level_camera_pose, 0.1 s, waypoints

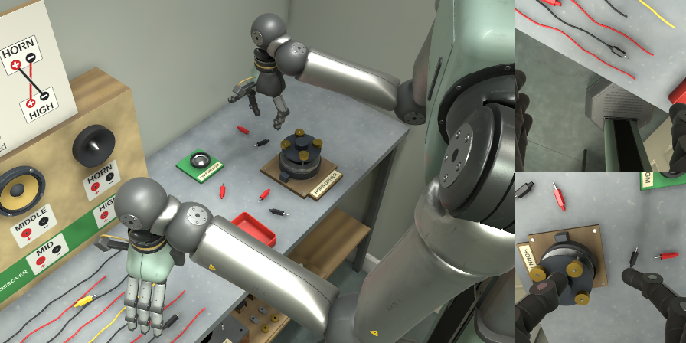R 32 812 971, 0 100 0, -71 0 70, 50, tips 0 -40 145, 23 99 133, 0 28 147, -23 99 133. L -160 800 478, 0 100 0, 25 0 97, 126, tips 0 76 145, 23 -74 147, 0 -74 147, -23 -74 147. Base. Camera 1001, 1 72 69, 100 -1 0
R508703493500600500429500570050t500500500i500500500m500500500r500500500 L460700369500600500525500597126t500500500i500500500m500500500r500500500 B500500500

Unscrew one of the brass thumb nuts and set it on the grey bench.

R511704492500600500441500581038t500512500i500503497m500498500r500503497
